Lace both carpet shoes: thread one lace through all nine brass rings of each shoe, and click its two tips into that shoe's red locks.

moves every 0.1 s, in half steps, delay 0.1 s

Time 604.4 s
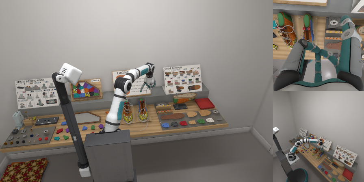C532 R525717616504595530575517435001t500493632i589471645m506507633r494507633l410471644e473652508

R502386506520474471500
R502386506520474471500
R502390506518476472500
R502396506517478473500
R502412506514482476500
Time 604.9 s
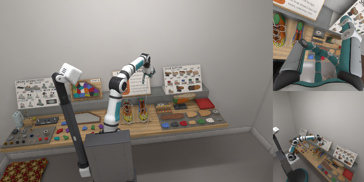C532 R526687618520585548590504457002t500492632i589471645m506507633r494506633l411471645e467646499

R501428504510488481500
R501446502508492485500
R502462499507494489500
R500480497
hold
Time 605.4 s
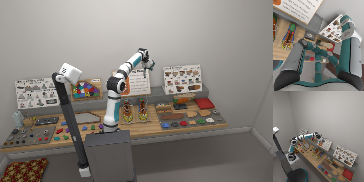C532 R527674619526579555593495464002t500492632i589471645m506507633r494506633l411471645e465645496

R500498497500500500500
hold
R500498497
hold
hold
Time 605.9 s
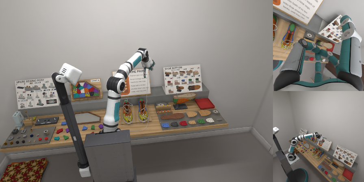C532 R527674620526579555593495464002t500492632i589471645m506507633r494506633l411471645e465645496

hold
hold
hold
hold
Rm495494494
